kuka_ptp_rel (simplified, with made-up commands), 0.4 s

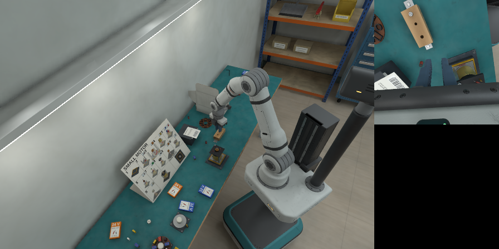R joints 84 25 122 -1 34 86, 103 -434 149, -1 1 -100, -18 98 1, 18. Torso joints 545. Base. Camera 652 354 1273, -26 -62 -74, -86 50 -11

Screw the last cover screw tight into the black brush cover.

PTP_REL {A1 4.56, A2 4.30, A3 -4.94, A4 0.10, A5 0.55, A6 -32.83}
